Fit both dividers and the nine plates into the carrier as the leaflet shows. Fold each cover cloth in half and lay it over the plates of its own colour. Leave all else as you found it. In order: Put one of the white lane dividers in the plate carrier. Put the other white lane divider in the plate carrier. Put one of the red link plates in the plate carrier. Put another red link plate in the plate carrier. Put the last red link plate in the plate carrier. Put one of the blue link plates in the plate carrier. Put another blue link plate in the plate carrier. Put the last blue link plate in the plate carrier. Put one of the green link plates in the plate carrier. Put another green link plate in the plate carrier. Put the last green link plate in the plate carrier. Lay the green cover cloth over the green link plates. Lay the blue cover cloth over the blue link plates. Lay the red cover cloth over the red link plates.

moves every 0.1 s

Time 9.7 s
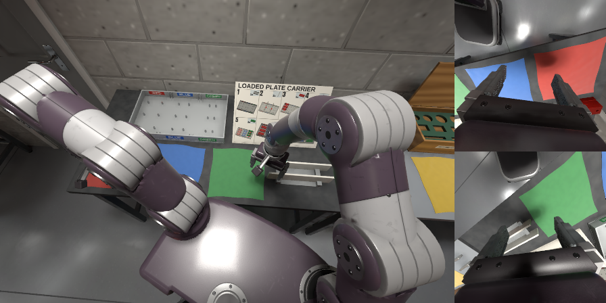C560 R538667326500600500412500548094e547552287 L400680326500600500412500548094e427559308

R501499499 L501499499
R503501500500502500500
R506502502500504500494
R510505505500507500500
R515507507500509500493
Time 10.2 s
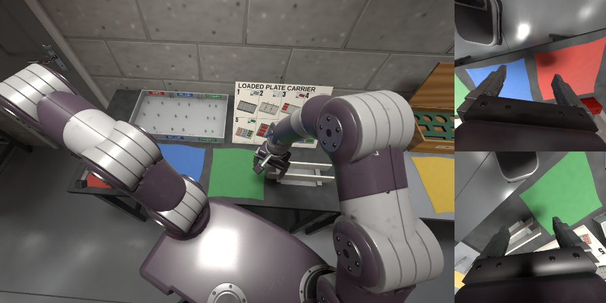C560 R541669327500600499416501555081e549553289 L400680326500600500412500548094e428559308

R519509509500512500500
R523511511501515500494
R525513512501517500500
R526513512501518500493
R526513512500518500500
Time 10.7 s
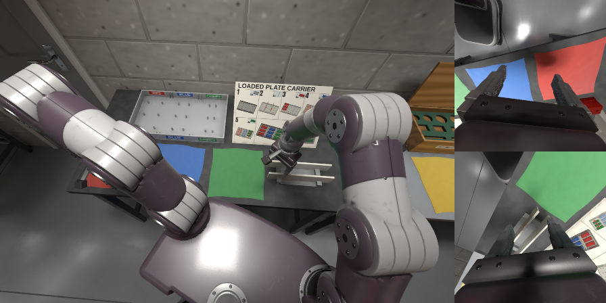C560 R553675334500600500435500576068e555559295 L400680326500600500412500548094e427559308

R526512512500517500494
R526512513501517499500
R526512513501517499493
R525512512501517500500
R525512512501517500494
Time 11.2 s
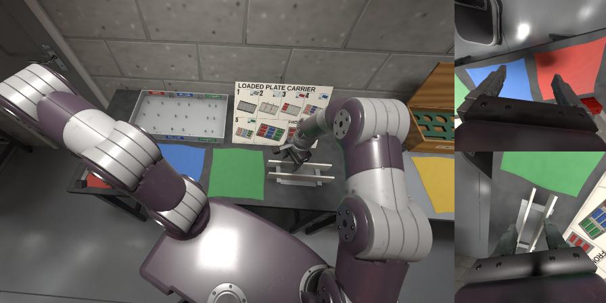C560 R566682341499600500463500593049e564567300 L400680326500600500412500548094e427559308

R526513512500517499500
R526513512500517499493
R525513512501518500500
R525512512501518500496
R523511511501516499500
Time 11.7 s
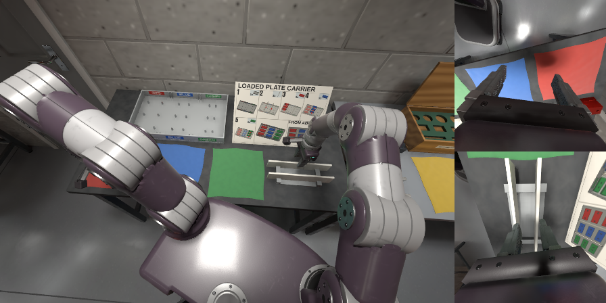C560 R579689348499600499494501600038e572577304 L400680326500600500412500548094e427559308

R520509509501513499500
R515507507501510500500
R511505505501508500500
R507503502
R503501500500502499497
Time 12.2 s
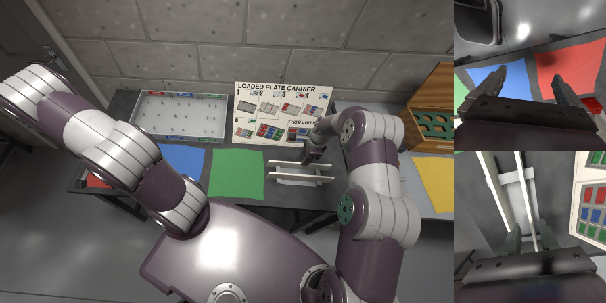C560 R585693351500600500508500600038e576583306 L399680326500600500412500548094e427559308

R501499499500500500497
hold
hold
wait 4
R500498498
hold
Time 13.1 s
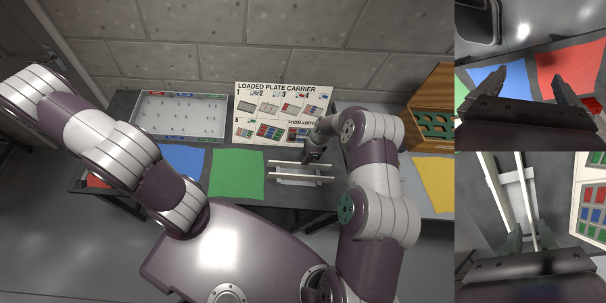C560 R585693351500600500508500600035e576583306 L399680326500600500412500548094e427559308

R501499498
hold
hold
R500501499
R500505499
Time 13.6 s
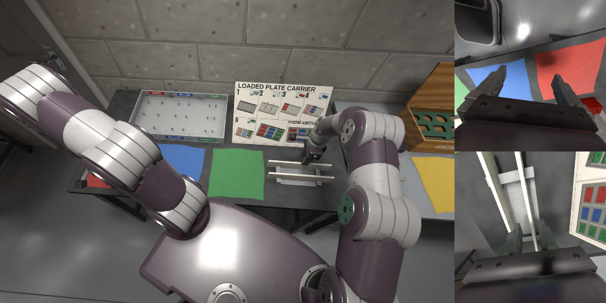C560 R586693351500600500508500600035e576583306 L399680326500600500412500548094e427559308

R500510499
R500515499
R500519499
R500523499
R500523499
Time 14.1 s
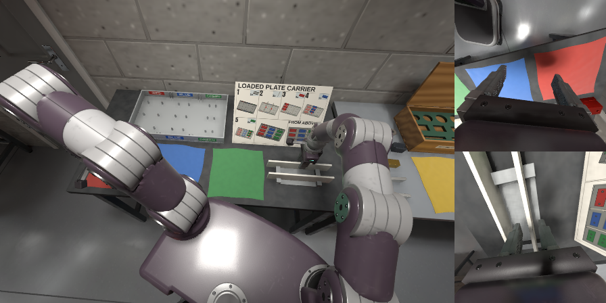C560 R585703351500600499508501600035e577590308 L399680326500600500412500548094e427559308

R500520498
R500515499
R500511499
R500506499501501499500
hold
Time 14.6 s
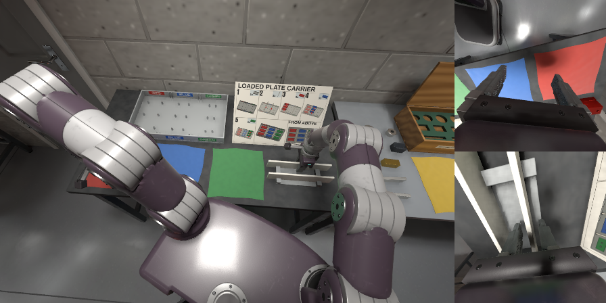C560 R585710351500600500509500600035e577597309 L399680326500600500412500548094e427559308

hold
R501499499500500500465
hold
hold
R500499499
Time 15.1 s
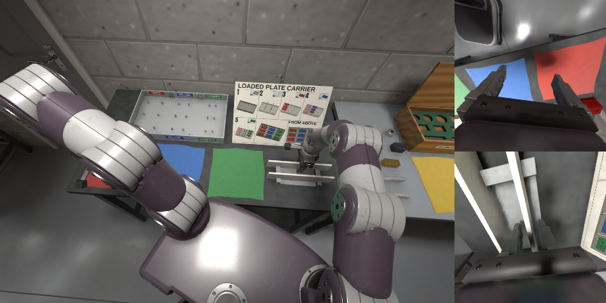C560 R585710351501600500509500600035e577597309 L399680326500600500412500548094e427559308

hold
hold
hold
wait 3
R500492499
R500484499
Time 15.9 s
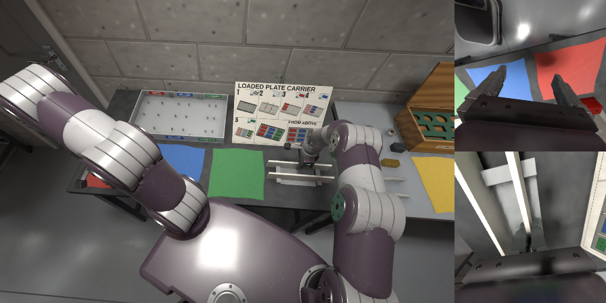C560 R585709351501600500509500600012e576596309 L399680326500600500412500548094e427559308

R500474499
R500466499500499500500
R496459499500497500500
R491459498500493501500
R482472497499488501500
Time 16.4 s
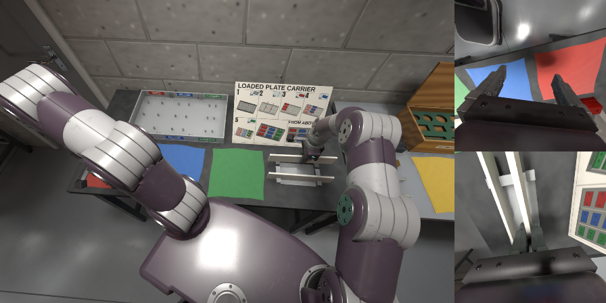C560 R583692351500600501504499600012e575581306 L399680326500600500412500548094e427559308

R475488497499484500500
R472497497500482500500
R472498498500481500500
R472499497500481500500
R471499497500481501500
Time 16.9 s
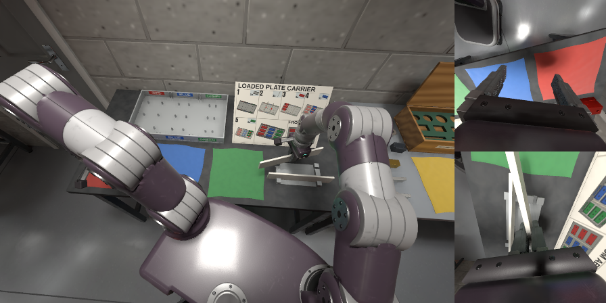C560 R569689350501600500472500596012e566578305 L400680326500600500412500548094e427559308

R471498497500482501500
R472498497500482500500
R472499497500482500500 L500499499
R472499497500481501500
R472499498500481501500
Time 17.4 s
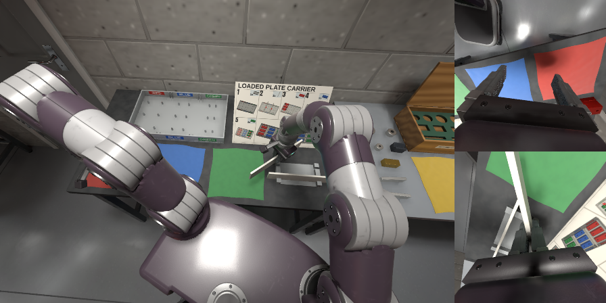C560 R554689349500600500441500581012e557577305 L400680326500600500412500548094e427559308

R472499498500482500500
R471499497500482500500
R472499497500482501500
R476499497500484501500
R480498498500487500500
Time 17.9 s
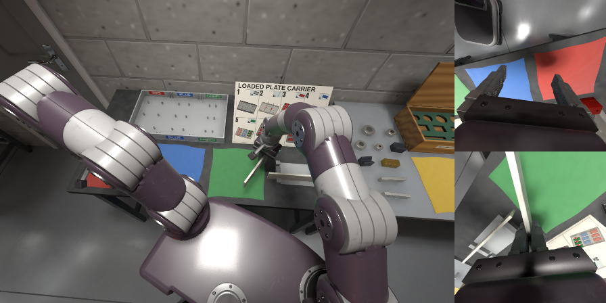C560 R540689348500600500418500557012e548577305 L400680326500600500412500548094e428559308

R485498498500490500500
R490499498500493501500
R495499499
hold
hold
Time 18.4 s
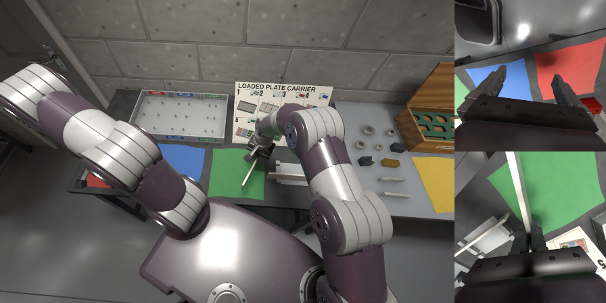C560 R534689348499600500412499548012e545578304 L400680326500600500412500548094e427559308

hold
B500502502
B499510509
B497520519
R497499500500499499500 B496531528
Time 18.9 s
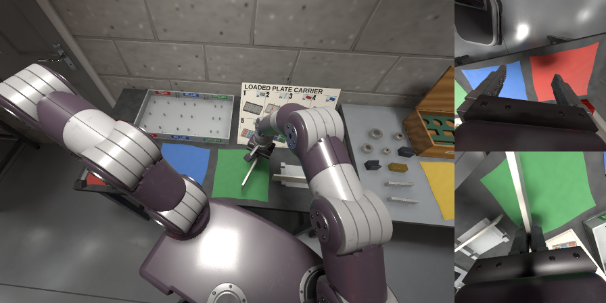C560 R533689348499600500412499548012e545578304 L398679326500600500412500548094e427560309

B494540537
B493548544
B491554550
B491558554
B490559555
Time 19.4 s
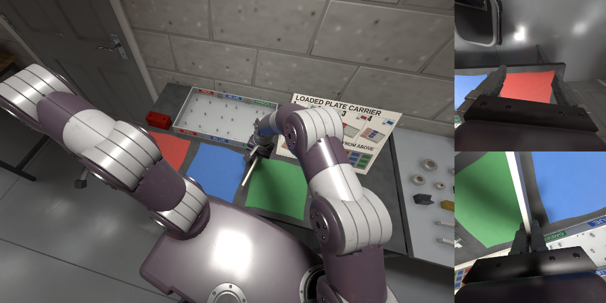C560 R534689348500600500412500548012e548578302 L399680326500600500412500548094e431560308

B490559555
B491557553
B492553549
B493546542
B494537534
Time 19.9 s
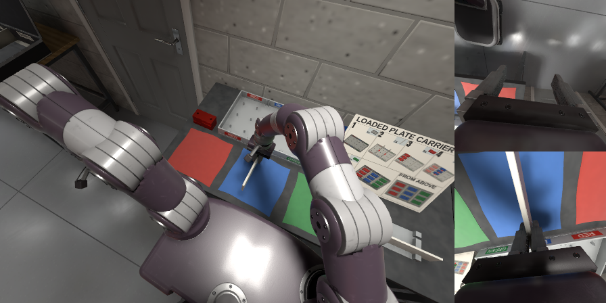C560 R535689348500600500412500548012e549578302 L401680325501600500412501548094e432559307

B496528526
B498518517
hold
R502499499 B507501501
B519501499
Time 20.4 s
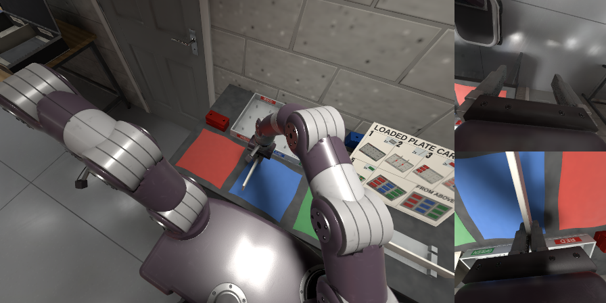C560 R535688349500600501412500548012e546578305 L401679326501600500412500548094e428559309

B531504499
B542505499
B552506499
B559507500
B563508500
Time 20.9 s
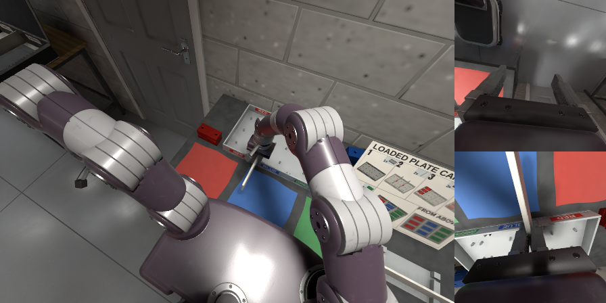C560 R535689348500600500412500548012e544578301 L400680326500600500412501548094e427559305

B565508499
B564508499
B561508499
B555507499
B547506500
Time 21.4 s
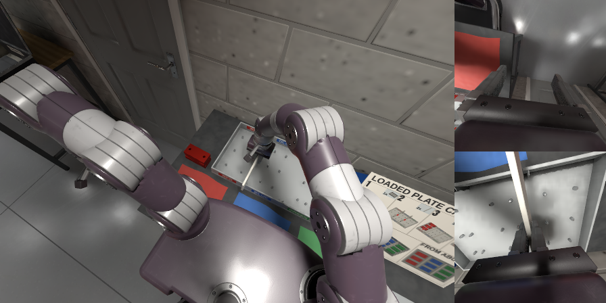C560 R534689347500600500412500548012e543578301 L399680325500600499412501548094e426559304

B537505500
B526503500
B513501500
hold
hold
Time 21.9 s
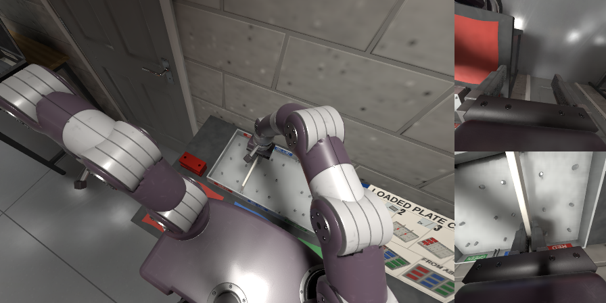C560 R534689347500600500412500548012e544577303 L399680325500600500412500548094e427559307

hold
hold
hold
hold
hold
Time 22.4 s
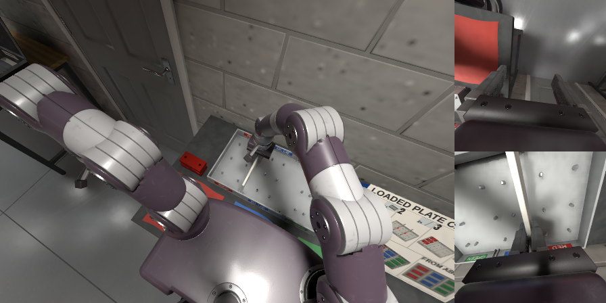C560 R534689348500600500412500548012e545578304 L400680326500600500412500548094e427559308

hold
R500500498
R501502499
R501505500
R501507500
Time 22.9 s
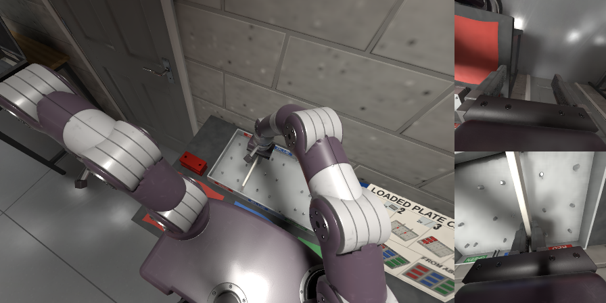C560 R535690348500600500412500548012e545579305 L400680326500600500412500548094e427559308

R501509500
R502509501
R502508500
R501507500
R500505500
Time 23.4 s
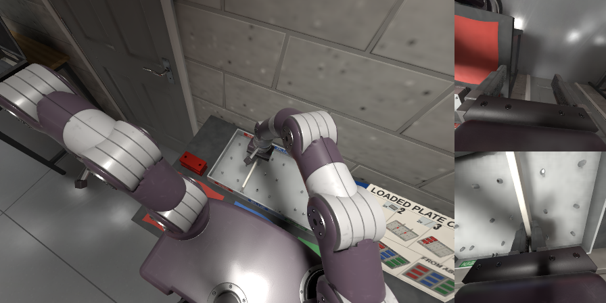C560 R535695349500600500412500548012e545583306 L400680326500600500412500548094e427559308

R500503500
R501501499
hold
hold
hold
R500500499
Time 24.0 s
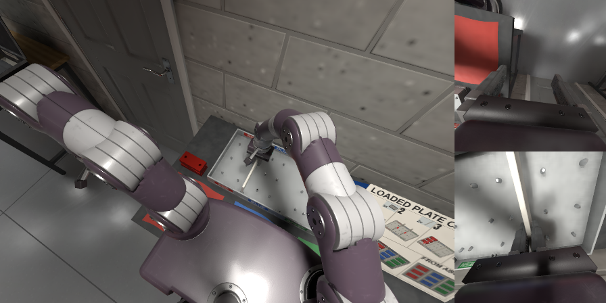C560 R535696349500600500412500548012e545584307 L400680326500600500412500548094e427559308

R500503499500501500500
R500504499
R501504499
R501504498
R501505498
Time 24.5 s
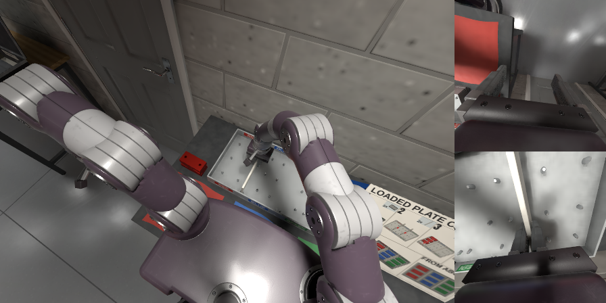C560 R535699349500600500412500548012e545586307 L400680326500600500412500548094e427559308

R500504499
R500504499
R500504499
R501505499
R501504499
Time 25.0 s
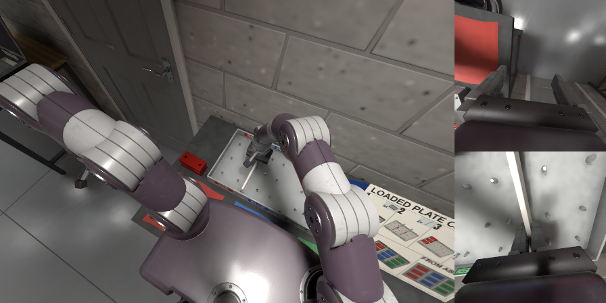C560 R535702349500600500412500548012e544589308 L400680326500600500412500548094e428559308

R501504499
R500504499
R500504499
R500504499
R501505498
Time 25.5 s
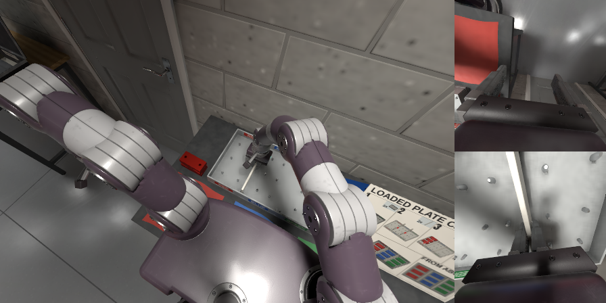C560 R535705349500600500412500548012e544591308 L400680326500600500412500548094e428559308

R501505498
R500504499
R500504499
R500504499
R501504499
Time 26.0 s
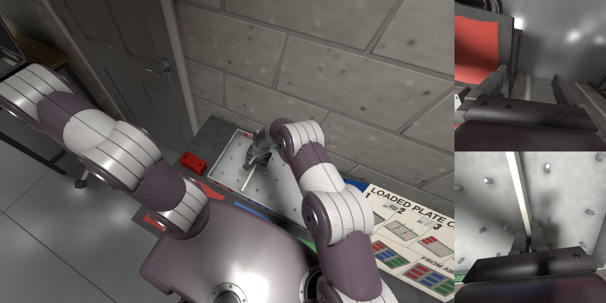C560 R535707349500600500412500548012e544594309 L400680326500600500412500548094e427559308

R501504499
R501505498500500500500
R501507498
R501499499
hold
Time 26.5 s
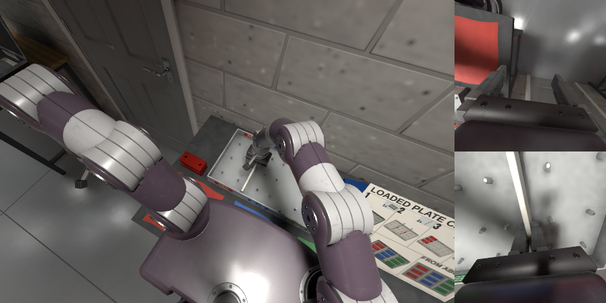C560 R535708349500600500412500548012e544594309 L400680326500600500412500548094e427559308

hold
hold
hold
hold
R500499499500500500524
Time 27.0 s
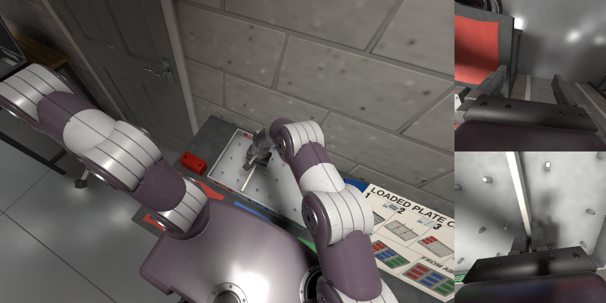C560 R535708349500600500413500548012e544594309 L400680326500600500412500548094e427559308

hold
hold
hold
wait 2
R501493498
R501485498
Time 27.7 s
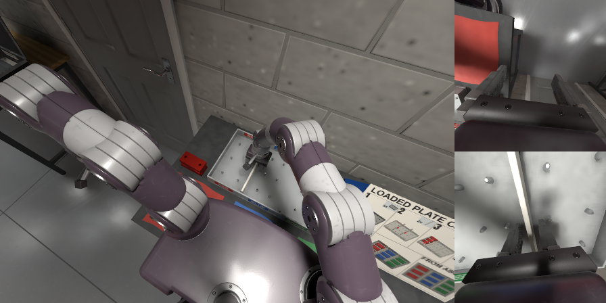C560 R535706349500600500412500548036e544593309 L400680326500600500412500548094e427559308

R500475499
R501469497500501500500
R509470486500504500500
R518475473500508500500
R524485463500512500500
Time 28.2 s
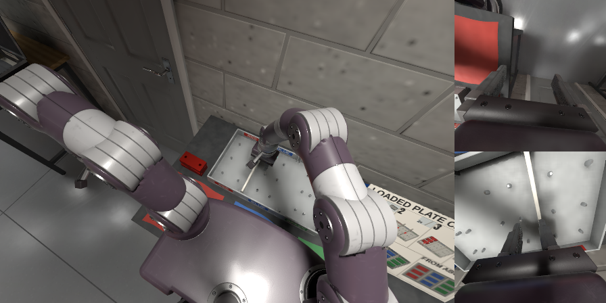C560 R540692342500600501417499555036e547579304 L400680326500600500412501548094e428559308

R527493458499514500500
R528497456499514500500
R528497456499514500500
R528497456499514500500
R528497456499514500500
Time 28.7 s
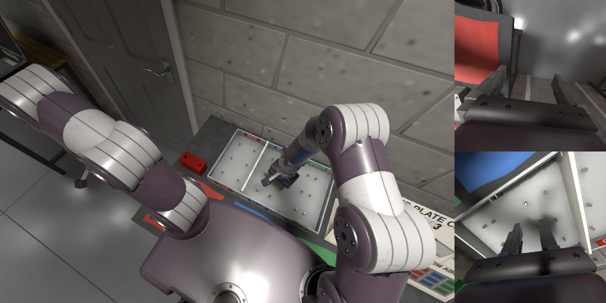C560 R554691320500600501433499575036e555568298 L400680326500600500412501548094e427559308

R529497456499514500500
R529497456500514500500
R529498456500514499500
R529498457499514500500
R530499457499514500500
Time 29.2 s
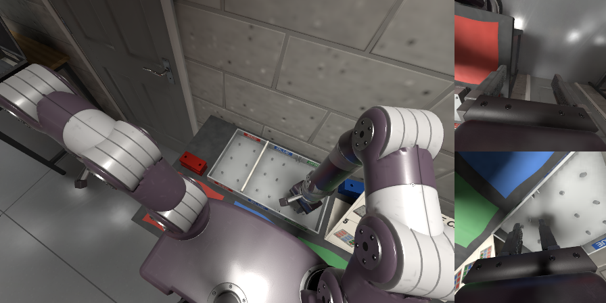C560 R569689298500600501454500589036e567563291 L399680326500600500412501548094e427560308

R532499458500514500500e532498481 Le499500500
R534499460500514500500e536498480
R535499461499514500500
R536499462499514499500
R537500463499514499500
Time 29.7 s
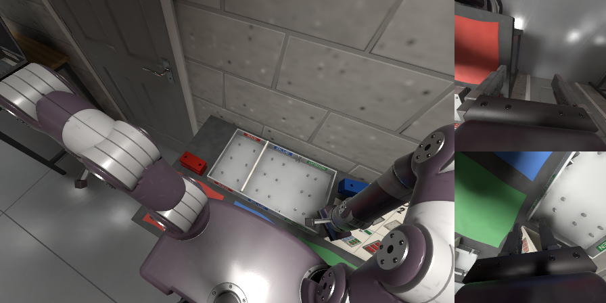C560 R587689277499600501478499598036e587562280 L399680326501600500412501548094e427559309

R538500464499514499500
R539500465499514499500
R539500465499513499500
R538501465499513499500
R537501464499513499500
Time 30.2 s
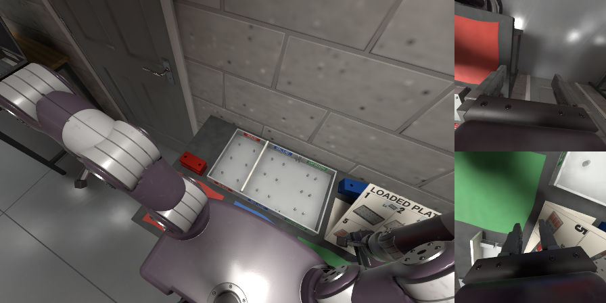C560 R606689259499600501503499600036e606562261 L399680326501600500412501548094e426559309

R536501462499513499500
R534502460499512499500
R532503459499511499500
R530504458499510499500
R528504457500510499500
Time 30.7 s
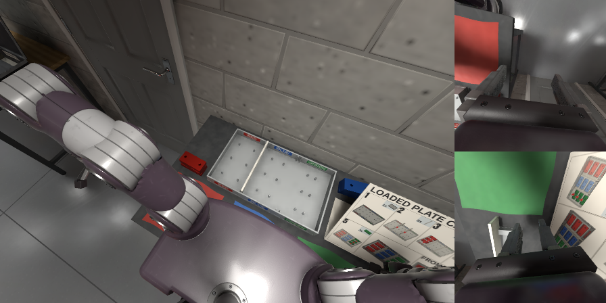C560 R622690238500600500523500597036e615564239 L399679326500600500412501548094e426559309

R526504456500509500500
R525504456500508500500
R523504461500507499500
R519503467500506499500
R515503471499506500500
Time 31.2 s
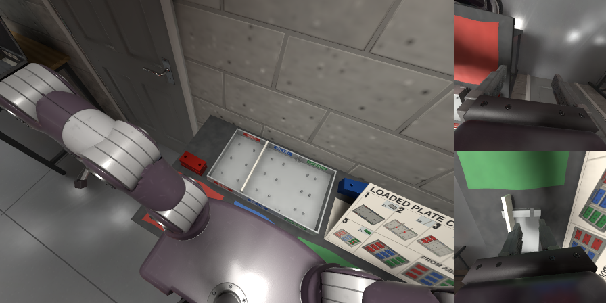C560 R633693219500600501536499593036e619567222 L399679326500600500412500548094e426559309

R517504467499506500500
R521504460500507500500
R521504459500507500500
R518504464499507499500
R514503473499505499500
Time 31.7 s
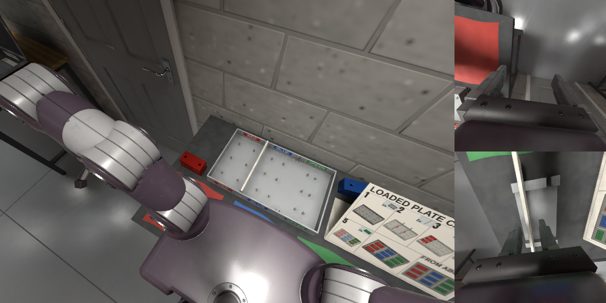C560 R642695200500600501547499588036e620572210 L399679326500600500412500548094e426559310

R510502481499504500500
R506501489
R503500495
hold
hold
R500500501
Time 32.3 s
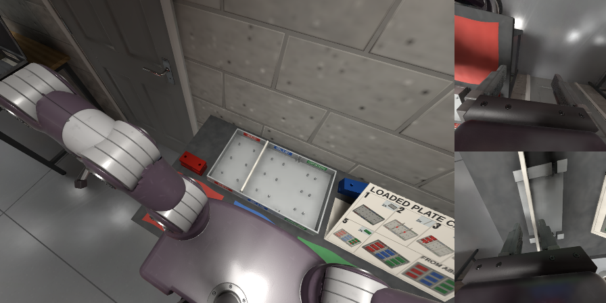C560 R645695196500600500549500587036e620574206 L399679326500600500412500548094e426559309

hold
hold
R500500502
hold
R500500502
hold
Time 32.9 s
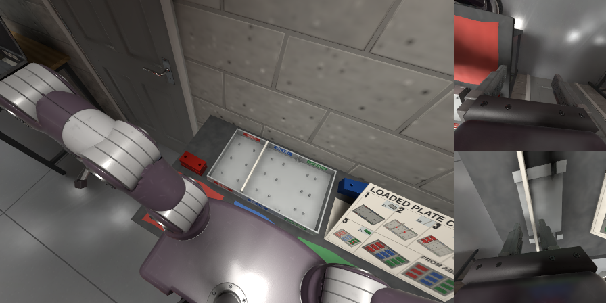C560 R645695196500600500549500587036e620574207 L399679326500600500412500548094e426559309

hold
R500503501
R501506502
R501510503
R502513503
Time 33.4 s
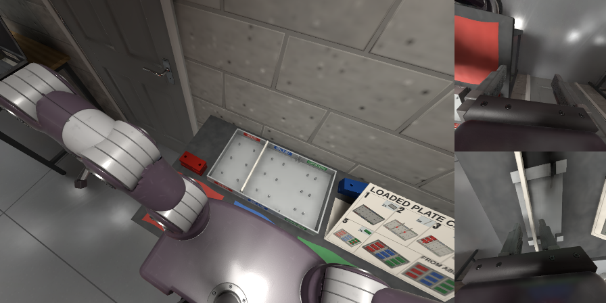C560 R645698197500600500549500587036e621576207 L399679326500600500412500548094e426559309

R502517503
R501520502
R500519501
R501516500
R500511500
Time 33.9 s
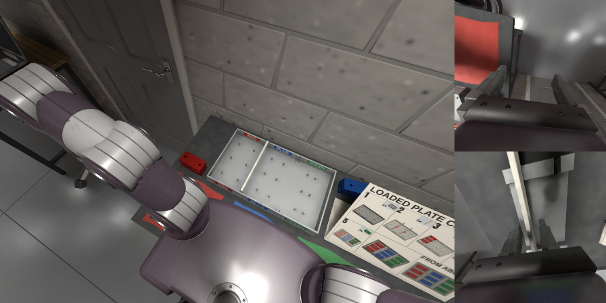C560 R645708198500600500549500587036e624585206 L399679326500600500412500548094e426559309

R500508500
hold
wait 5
R500499500
hold
hold
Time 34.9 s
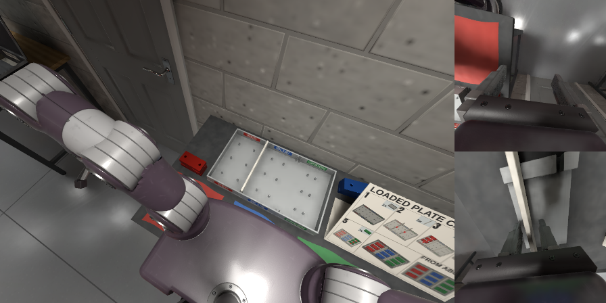C560 R646710198500600500549500587036e625586206 L399679326500600500412500548094e426559309

hold
R500500500500500500464
hold
hold
hold
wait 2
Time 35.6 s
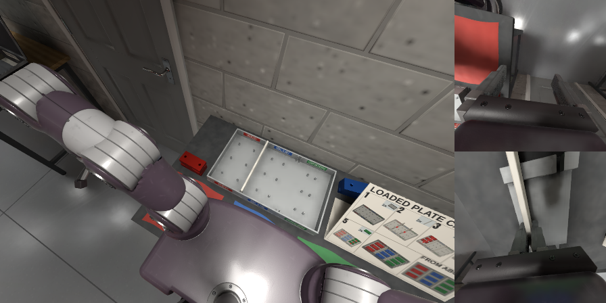C560 R646710198500600500549500587012e625587206 L399679326500600500412500548094e426559309

R500492500
R500485500
R500476501
R499470503
R495467511
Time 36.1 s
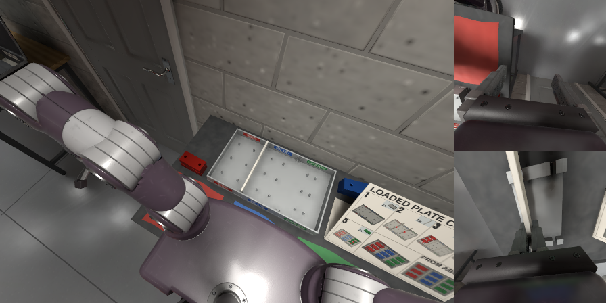C560 R645699198500600500549500587012e622578207 L399679326500600500412500548094e426559309

R489469522500501500500
R484479534
R481490542
R480495545501501501500
R479496545
